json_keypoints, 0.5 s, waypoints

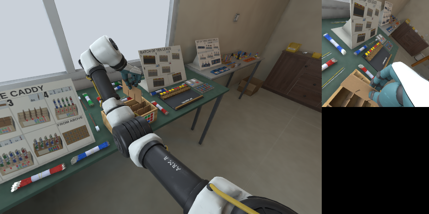R 653 -349 996, 0 -4 -100, 17 -99 4, 0, tips 16 42 124, 24 53 125, 6 54 125, -10 40 61, -20 38 54. Base. Head -40 32. Camera 132 -61 1338, 57 -55 -61, -64 -76 9
{"arm": {"points": [652.4, -344.2, 1116.0, 650.9, -339.3, 995.7, 654.2, -359.0, 996.5], "thumb": [15.6, 41.7, 124.3], "index": [24.5, 53.3, 124.9], "middle": [6.4, 53.8, 125.2], "ring": [-9.6, 39.8, 60.7], "little": [-20.5, 38.2, 54.3]}, "base": [0.0, 0.0, 0.000], "head": [-0.700, 0.551]}

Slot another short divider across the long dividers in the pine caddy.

{"arm": {"points": [640.3, -345.7, 1070.0, 639.4, -343.8, 949.6, 640.4, -363.7, 951.0], "thumb": [18.6, 72.9, 108.2], "index": [19.6, 38.2, 118.3], "middle": [5.3, 38.3, 117.0], "ring": [-9.8, 40.0, 61.3], "little": [-19.9, 38.1, 54.1]}, "base": [-0.1, 0.0, 0.000], "head": [-0.698, 0.551]}
